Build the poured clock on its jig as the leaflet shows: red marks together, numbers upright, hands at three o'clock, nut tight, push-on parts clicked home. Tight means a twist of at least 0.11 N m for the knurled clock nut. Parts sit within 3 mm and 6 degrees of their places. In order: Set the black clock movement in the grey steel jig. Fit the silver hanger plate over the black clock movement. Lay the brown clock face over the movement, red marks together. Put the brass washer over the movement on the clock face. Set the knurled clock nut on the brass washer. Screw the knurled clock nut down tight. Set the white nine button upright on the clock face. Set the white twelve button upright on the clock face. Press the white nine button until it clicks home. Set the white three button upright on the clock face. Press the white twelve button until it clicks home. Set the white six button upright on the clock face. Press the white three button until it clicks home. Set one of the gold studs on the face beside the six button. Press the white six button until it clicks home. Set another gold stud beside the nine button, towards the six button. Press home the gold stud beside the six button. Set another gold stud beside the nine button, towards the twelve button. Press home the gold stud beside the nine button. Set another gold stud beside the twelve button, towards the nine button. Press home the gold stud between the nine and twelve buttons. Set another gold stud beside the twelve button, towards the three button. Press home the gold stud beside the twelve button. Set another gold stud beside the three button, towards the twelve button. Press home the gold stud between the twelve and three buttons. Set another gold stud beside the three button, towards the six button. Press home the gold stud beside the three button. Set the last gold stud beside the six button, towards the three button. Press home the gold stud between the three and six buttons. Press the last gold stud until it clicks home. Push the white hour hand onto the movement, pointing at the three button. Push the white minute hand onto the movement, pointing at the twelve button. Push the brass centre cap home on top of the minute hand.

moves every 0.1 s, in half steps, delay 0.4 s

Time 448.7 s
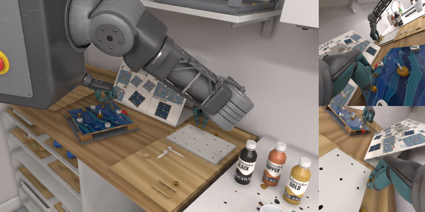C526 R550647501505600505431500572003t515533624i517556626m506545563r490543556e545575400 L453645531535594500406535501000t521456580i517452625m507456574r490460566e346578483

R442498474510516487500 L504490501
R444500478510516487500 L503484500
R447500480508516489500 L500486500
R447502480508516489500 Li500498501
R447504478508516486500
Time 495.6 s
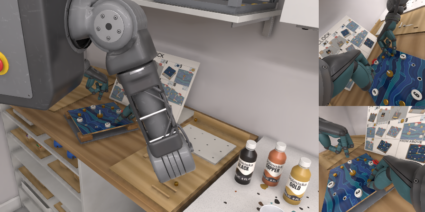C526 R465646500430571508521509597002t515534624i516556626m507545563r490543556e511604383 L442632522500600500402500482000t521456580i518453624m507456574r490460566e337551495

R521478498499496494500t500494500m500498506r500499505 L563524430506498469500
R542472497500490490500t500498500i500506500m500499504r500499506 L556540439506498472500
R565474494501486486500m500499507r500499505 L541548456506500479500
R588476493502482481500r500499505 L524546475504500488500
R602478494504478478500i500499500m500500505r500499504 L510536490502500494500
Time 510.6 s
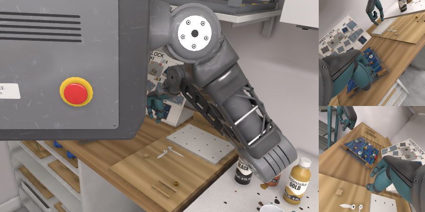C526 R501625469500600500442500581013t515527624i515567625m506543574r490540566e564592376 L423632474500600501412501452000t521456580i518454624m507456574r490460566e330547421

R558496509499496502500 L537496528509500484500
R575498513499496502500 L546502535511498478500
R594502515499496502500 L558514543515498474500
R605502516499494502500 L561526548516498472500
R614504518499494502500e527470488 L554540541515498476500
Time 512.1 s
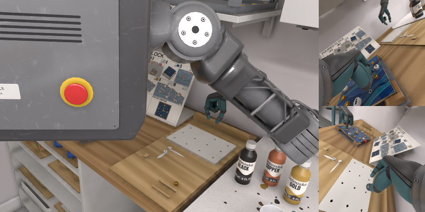C526 R560628478496600496434500575013t515527624i515567625m506543574r490540566e578578374 L443643489528594516417533454000t521456580i518454624m507456574r490460566e345559429

R580522513498496499500
R572524511499496502500
R563526510499496502500
R548528509
R537528508
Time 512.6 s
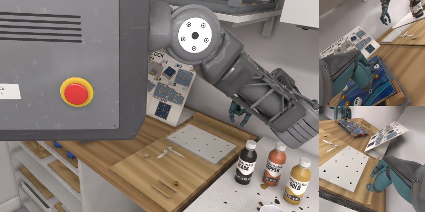C526 R585632482495600495430500572013t515527624i515567625m506543574r490540566e580575384 L443643489528594516417533454000t521456580i518454624m507456574r490460566e344559429

R522526504
R512524501
R504514501
hold
R500500500 L500500500
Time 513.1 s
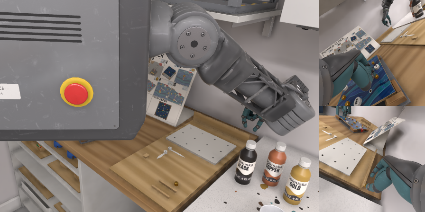C526 R599639484494600494429500570013t515527624i515567625m506543574r490540566e578574396 L443643489528595516417533454000t521456580i518454624m507456574r490460566e344560429

hold
R500500500500498500500
hold
hold
hold
R499508502 L500504500
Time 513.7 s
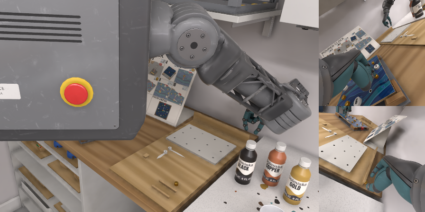C526 R600641484495600494429500570013t515527624i515567625m506543574r490540566e577575398 L443643489528595516417533454000t521456580i518454624m507456574r490460566e344559429

R498516506499500502500 L500506500
R494522511496500502500
R490524513496500502500
R492528511498500503500
R494530505
R496528502
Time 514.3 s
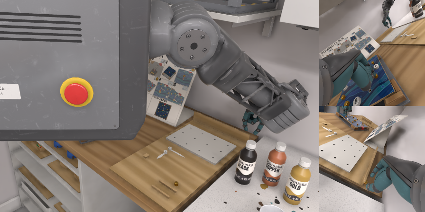C526 R599643484494600494428500569013t515527624i515567625m506543574r490540566e577575400 L443644489528595516417533454000t521456580i518454624m507456574r490460566e345559429

R498524499
R498518499
R498514499
hold
hold
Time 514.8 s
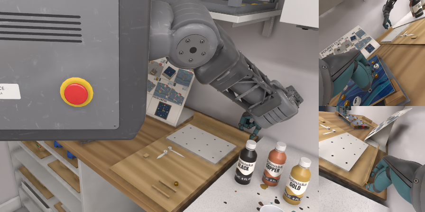C526 R598650486492599492428500569013t515527624i515567625m506543574r490540566e573576407 L443644489528595516417533454000t521456580i518454624m507456574r490460566e345559429

hold
hold
hold
hold
hold
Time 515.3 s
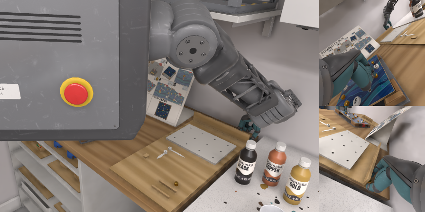C526 R597653486492599492428500569013t515527624i515567625m506543574r490540566e572577408 L443644489528595516417533454000t521456580i518454624m507456574r490460566e345559429

R500502500t500505500i500495500
R501506498
Rt500505500i500495500
Rt500505500i500495500
Rt500504500i500495500
Rt500504500i501495500
Rt500502499i500497499
Rt500506498i501494498m500500498r500500499
Rt501509497i501491497m500500497r500500497
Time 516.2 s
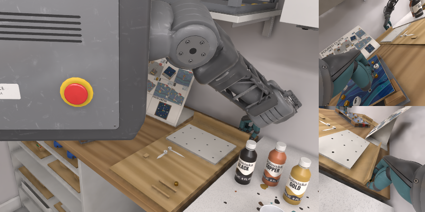C526 R598653486492599492428500569005t515533624i516561626m506543574r490540566e572577408 L443644489528595516417533454000t521456580i518454624m507456574r490460566e345559429

Ri501492497
Rt501509497i501491497m500500497r500500497
Rm500500497r500500497
R500498500m500500497
R502488501t501509498m500500497r500500497 L498506499
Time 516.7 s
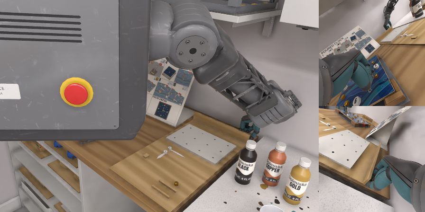C526 R598653486492599492428500569002t515534624i516559626m506543573r490540565e572577408 L443644489528595516417533454000t521456580i518454624m507456574r490460566e345559429

R502476501 L497514498
R500460503m500500497r500501497 L496522495
R499452502 L493530490i500498501
R493444500m500500497r500501498 L491538486
R481444498499502502500 L489544484
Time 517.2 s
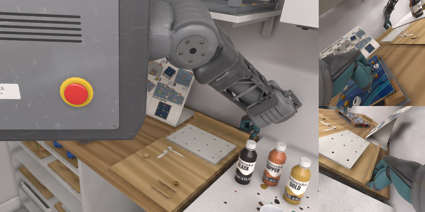C526 R598653486492599492428500569002t515534624i516558625m506544569r490540560e572577408 L443644489528595516417533454000t521456580i518454624m507456574r490460566e345559429

R460456497499504502500m500501497r500501499 L489546484i499497501
R441470498e512502454 L489544484
R425482497500504500500 L493534490
R414486498500506500500 L498524496
R404488498500508500500 L503512502
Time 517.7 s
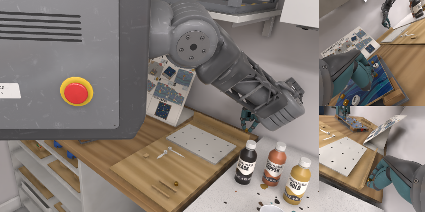C526 R596640487492599492428500570002t515534624i516558625m506544565r490541557e576575401 L442645489531594518418535454000t521456580i518453624m507456574r490460566e345559429

R397488501499508502500 L506500505
R392490501499506502500 L506492505i499500500
R388492503500506500500 L502482504i500499500
R388494503502508501500 L491470506499500502500
R390496503502508501500 L480464507498500503500i500501500
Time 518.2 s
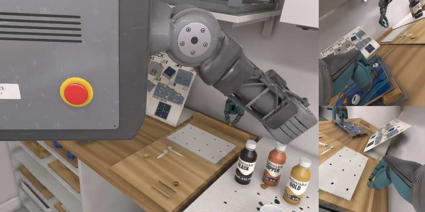C526 R576635487492599492432501573002t515534624i516558625m506545563r490542556e578577390 L442645488530594517418534454000t521456580i517451625m507456574r490460566e345558429

R405496504502506501500 L472468511498500506500i500501500e504412538
R419498502500504500500 L464476515497500508500e529376554
R428498503500504500500 L456478519497500508500e545368554
R423500503499506502500 L439484524494500511500e552382541
R416500502500506503500 L429486524493500512500e542404524
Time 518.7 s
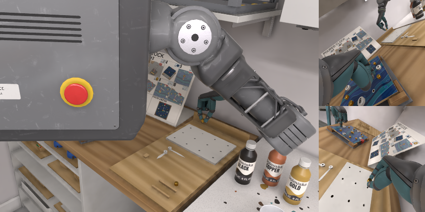C526 R548633488492599493437500577002t515534624i516558625m506545563r490542556e575581385 L441640489528595516417532454000t521456580i517452625m507456574r490460566e343555430

R413502503502506501500 L426486529492500514500i500499500e515442506
R416502502500506500500 L428490529492500514500e494474495
R420502500500506500500 L430494527493500512500i500499500e483488490
R417502501500506500500 L428496529493500512500e483494490
R403504503500506500500 L422496531492500514500i500498501e486496492
